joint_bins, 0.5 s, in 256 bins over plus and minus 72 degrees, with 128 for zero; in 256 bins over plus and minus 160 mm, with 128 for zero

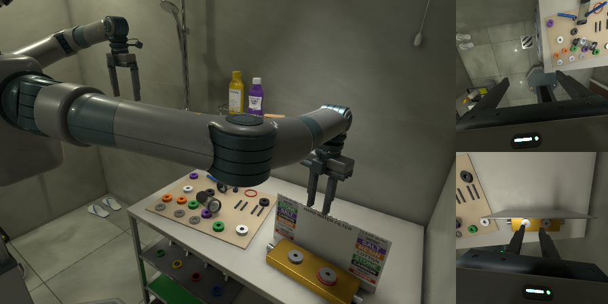R joints 71 81 -74 77 88 -86 11, 500 -722 231, 0 0 -100, -26 -96 0, 38. L joints 105 31 -81 116 -71 99 -93, 490 103 445, 0 0 -100, 0 -100 0, 128. Torso joints 821. Base. Camera -158 -860 678, 75 52 -41, 57 -82 1

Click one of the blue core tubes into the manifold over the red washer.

137 113 124 138 126 121 176 76 128 128 128 128 128 128 128 255 127 128 128 128
